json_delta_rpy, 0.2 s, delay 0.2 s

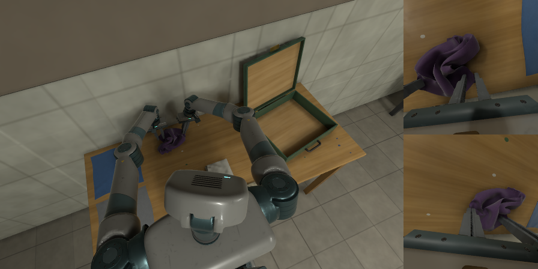R 742 -111 21, 0 30 -95, -8 95 30, 3. L 764 40 13, 0 0 -100, 10 100 0, 24. Base. Camera -27 19 1168, 51 -17 -84, -37 -93 -4

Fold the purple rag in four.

{"right": {"grip": 0.03}, "left": {"position": {"x": -0.1, "y": -2.7, "z": 0.0}, "grip": 0.12}}
